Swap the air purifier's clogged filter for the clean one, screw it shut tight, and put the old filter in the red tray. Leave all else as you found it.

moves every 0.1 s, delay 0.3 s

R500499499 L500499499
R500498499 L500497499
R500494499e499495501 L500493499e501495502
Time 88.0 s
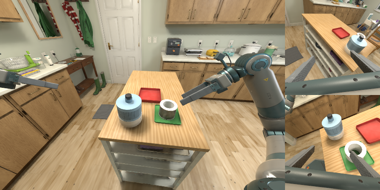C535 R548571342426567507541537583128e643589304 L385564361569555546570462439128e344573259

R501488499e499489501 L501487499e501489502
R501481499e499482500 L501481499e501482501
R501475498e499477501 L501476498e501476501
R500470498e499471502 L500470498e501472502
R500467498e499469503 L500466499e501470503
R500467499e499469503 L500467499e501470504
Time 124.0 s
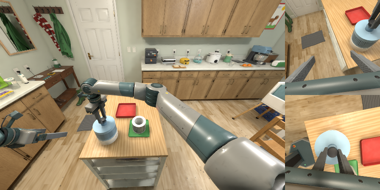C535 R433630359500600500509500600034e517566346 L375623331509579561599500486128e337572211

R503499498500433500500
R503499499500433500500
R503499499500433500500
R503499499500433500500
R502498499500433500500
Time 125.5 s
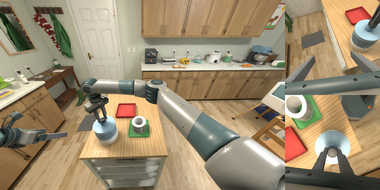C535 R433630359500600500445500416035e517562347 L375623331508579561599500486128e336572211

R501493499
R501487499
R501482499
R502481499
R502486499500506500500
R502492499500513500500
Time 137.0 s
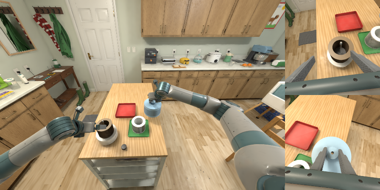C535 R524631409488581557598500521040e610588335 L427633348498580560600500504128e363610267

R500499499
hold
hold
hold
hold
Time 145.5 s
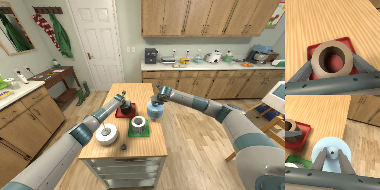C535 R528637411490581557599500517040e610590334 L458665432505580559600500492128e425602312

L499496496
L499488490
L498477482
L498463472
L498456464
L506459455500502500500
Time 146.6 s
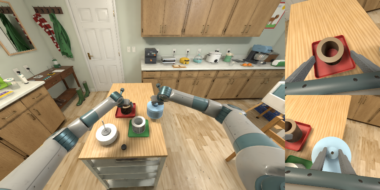C535 R528636411490581557599500517040e610590334 L461647414506580560599500490128e406606305

L535497443498507500500
L535499443498508500500
L535502444498508500500
L533504446498507500500
L528505455498506500500
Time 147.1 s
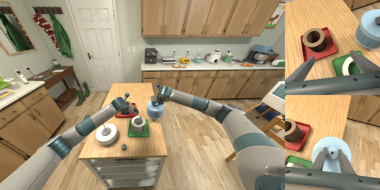C535 R528637411490581557599500517040e610590334 L477644389512581557598500479128e403612300

L521504466498504500500
L512502480
L505501490499501500500
hold
hold
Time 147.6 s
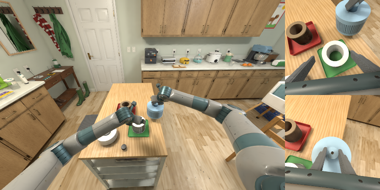C535 R528637411490581557599500517040e610590334 L489646370517582554596500471128e405617298

hold
L501506504
L502515510
L504524515
L504528517
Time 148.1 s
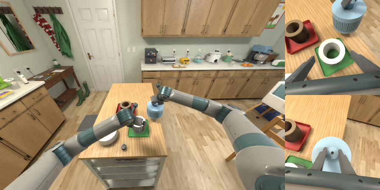C535 R528637411490581557599500517040e610590334 L490647369517583554595500470128e406617298

L505529518
L504528518
L504524515
L503519511
L502511506
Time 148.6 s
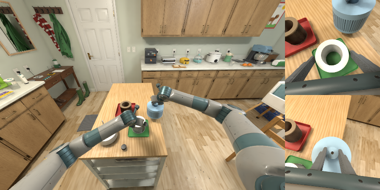C535 R528637411490581557599500517040e610590334 L492659377517583553595500470128e410620297

hold
hold
hold
hold
L499499499
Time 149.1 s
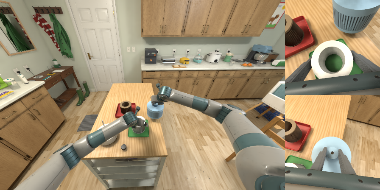C535 R528637411490581557599500517040e610590334 L493665381517583554595500470128e412622297

hold
hold
L499499499
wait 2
L499499499500500500496
hold
L499498499500500500496
hold
L499498499500500500496
hold
L499499499500500500496
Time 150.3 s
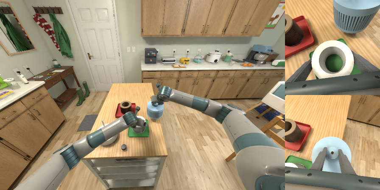C535 R528637411490581557599500517040e610590334 L493665381517583554595500470119e412622297

hold
L500499498501500500496
hold
hold
L499500499500500500500
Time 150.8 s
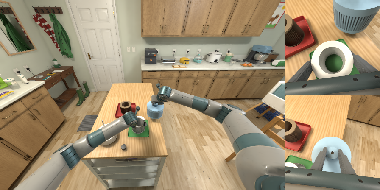C535 R528637411490581557599500517040e610590334 L493665381517583554595500470112e412622297

hold
hold
L499494499
L499484499
L494469498
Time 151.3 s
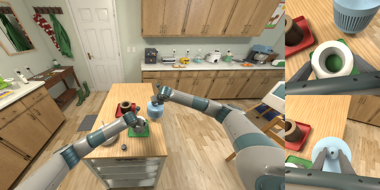C535 R528637411490581557599500517040e610590334 L493665381517583554595500470112e412622297

L487455495500498500500
L475448492500496500500
L466448489500493500500
L458450487500492500500
L455451486500492500500
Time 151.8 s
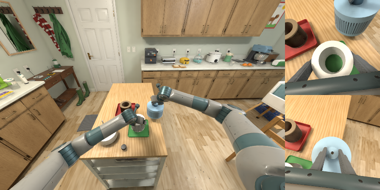C535 R528637411490581557599500517040e610590334 L490654380516582554596500471112e408617299

L454452486500491500500
L454452486499491500500
L454452486499491500500e466466501
L453452486500491500500e463458501
L450457485500491501500e456452497
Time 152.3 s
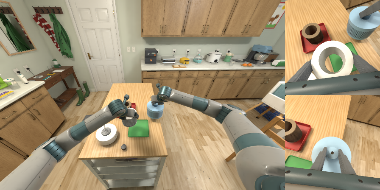C535 R528637411490581557599500517040e610590334 L472633375510582556599500483112e396609299

L447464483500491500500e457461489
L442474482499491500500
L440486481499491500500
L445496483500492500500
L456502486500493500500
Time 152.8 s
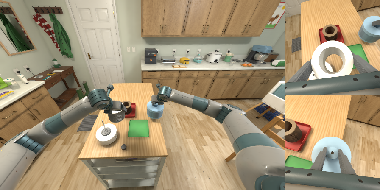C535 R528637411490581557599500517040e610590334 L451614369502582557600500496112e377592295

L471503491
L486502495
hold
hold
hold
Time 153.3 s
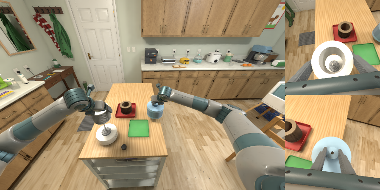C535 R528637411490581557599500517040e611590334 L431614363497583556600499507112e366592285

hold
hold
hold
L501499498
hold
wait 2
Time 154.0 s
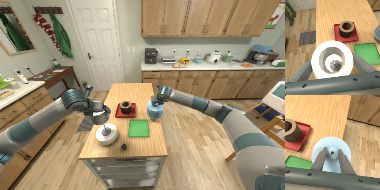C535 R528637411490581557599500517040e610590334 L431614363496583556600500507112e366592285

L500511498
L500525498
L499543499
L499553499
L500559499
L500559498
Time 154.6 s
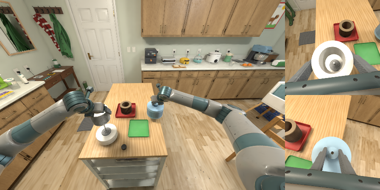C535 R528637411490581557599500517040e610590334 L431619363496583556600500507112e366596283

L500551498e503524484
L500541498e503518488
L500529498e503512493
L500520498e503509495
L500511498e503505498
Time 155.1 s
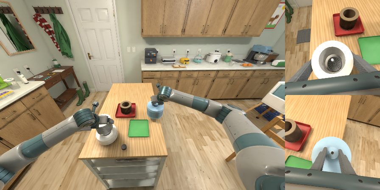C535 R528637411490581557599500517040e610590334 L431644363496583556600500507112e367608275

Le502502500
hold
hold
L500500499
L500499499
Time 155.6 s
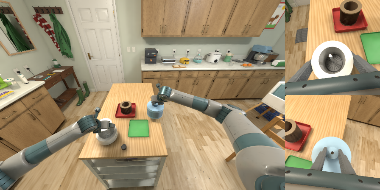C535 R528637411490581557599500517040e610590334 L431651363496583556600500507112e367610273

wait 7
R498497498 L500499499500500500516
R491494494501498500500
R480488489501496500500 L500497497
R466481481500493500500 L500488491
R455475476500491500500 L500476483
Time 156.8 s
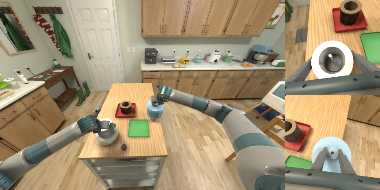C535 R528636411490581557598500517040e610590334 L431651363496583556600500507128e368610273

R448472472500490500500 L500463474
R445472470500489500500 L496455467
R444471470500489500500e465491519 L482457466501501500500
R444471470500489500500e463489519 L465466468501503500500
R444470470500489500500 L449476472501505500500
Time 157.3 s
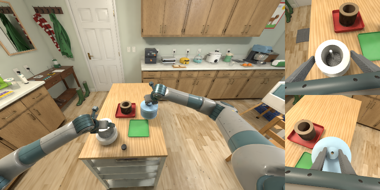C535 R509627401482581556595500530040e600589340 L431640355497582557600500507128e365606272

R444470469500489500500 L442484475501506500500
R444471469500488500500 L439487477502507500500e458464433
R445471470500488500500 L439488479502507500500
R446471470500489500500 L439488479502507500500
R447471470500489500500 L440488479502506500500
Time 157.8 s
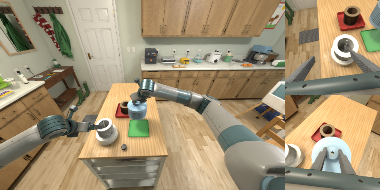C535 R484614388473581552589500546040e583583348 L411630343501581558600500499128e347594251

R447471470501489501500 L441488479502506500500
R446472470501489501500 L444489480502506500500
R445474469500489501500 L454490483502505500500
R445478469500488501500 L466492487
R445485469500488501500 L481494492501502500500
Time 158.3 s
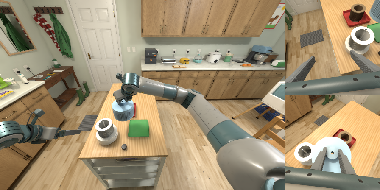C535 R460602376465581547580500560040e562577353 L384625335507579560599500489128e337576221

R447492470500489501500
R455497474500491500500
R466500480500493500500
R482500488
hold
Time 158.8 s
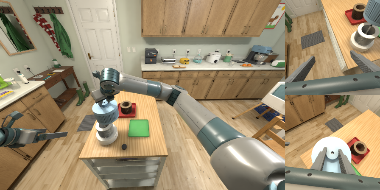C535 R436596363457581540569500573040e541572352 L375623331509579561599500486128e336569212

hold
hold
hold
hold
hold
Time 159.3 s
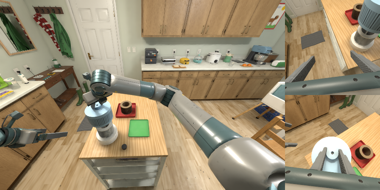C535 R431597360456581538566500575040e537572352 L375623331509579561599500486128e336569212

hold
R502499499 L502499500
hold
hold
R502498499 L502499499
hold
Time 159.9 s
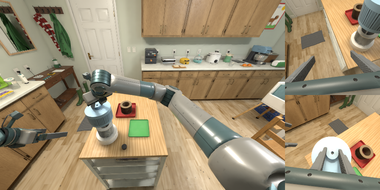C535 R431597360456581538566500575040e537573352 L375623332509579561599500486128e336570212

hold
R502511499
R502525499
R502542499
R502551500
R502555499
R503552499
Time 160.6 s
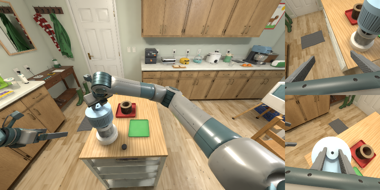C535 R431605360456581539566500575040e539577351 L375623332509579561599500486128e336570212

R502541498
R502531498
R502523498
R502519499e503509497
R501517499
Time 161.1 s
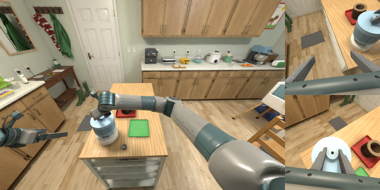C535 R431625360456581538566500575040e542591348 L375623332509579561599500486128e336570212

R502516499
R501510499
hold
hold
hold
